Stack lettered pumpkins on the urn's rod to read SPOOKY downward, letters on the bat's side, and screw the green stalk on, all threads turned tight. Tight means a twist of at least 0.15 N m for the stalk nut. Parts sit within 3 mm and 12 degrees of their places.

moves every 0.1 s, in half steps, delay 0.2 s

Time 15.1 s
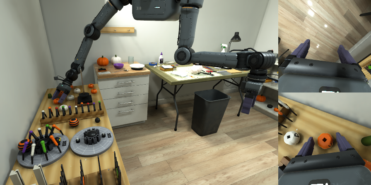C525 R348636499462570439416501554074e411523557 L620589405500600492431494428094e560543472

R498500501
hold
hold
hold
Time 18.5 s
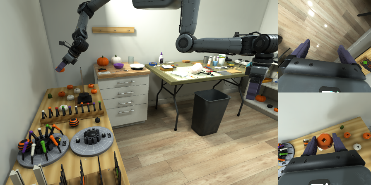C525 R370570493429570493490500600051e397490576 L620572405500600492431494428094e560526472

R587478519500538500500
R595488529500532500500e559560498
R595498536502526499500e550546502
R591506541502522499500e538530507
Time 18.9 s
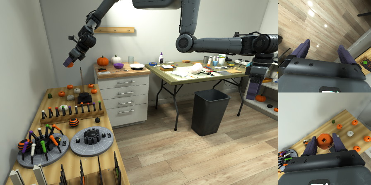C525 R387564496429570512517501599051e411505575 L620572405500600492431494428094e560527472

R583508540500516500500e528520507
R564508532500510500500
R543508523502506499500
R520506510
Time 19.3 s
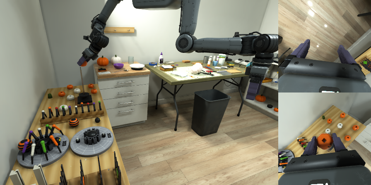C525 R403565504431570520528501596051e416509577 L620572405500600492431494428094e560527472

R507502502500502500500
hold
hold
R473500508
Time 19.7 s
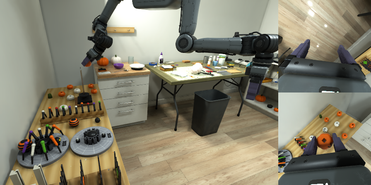C525 R407566506432570522531500595051e418511578 L620572405500600492431494428094e560527472

R449500516500502500500
R443498521
R451502518
R465510514
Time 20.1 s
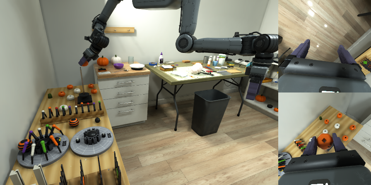C525 R400566508432570523532500595051e417509580 L620572405500600492431494428094e560527472

R480518507
R494522502
R499524498
R500526500
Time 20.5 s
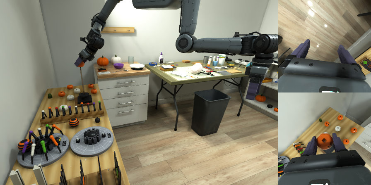C525 R394569511432570523532500595051e415506583 L620572405500600492431494428094e560527472

R500524500
R502522499
R502520499
R501512502
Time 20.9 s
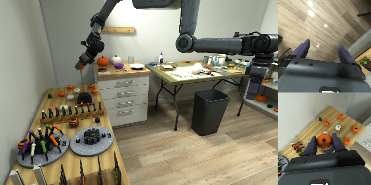C525 R394574511432569523532500595051e414506581 L620572405500600492431494428094e560527472

R501504502
hold
hold
R501530502
R501560502
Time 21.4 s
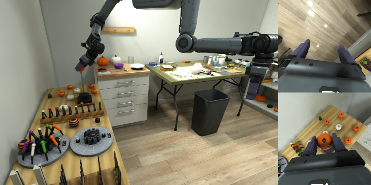C525 R394576511432569523532500595051e414506580 L620572405500600492431494428094e560527472

R501576502
R501584502
R501586502
R501586502
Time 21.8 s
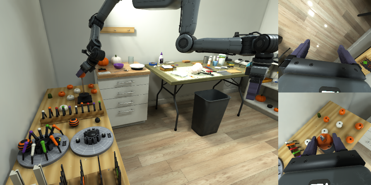C525 R394592511431569523532500595052e412507572 L620572405500600492431494428094e560527472

R501586502
R500584503
R500572503
R501558502
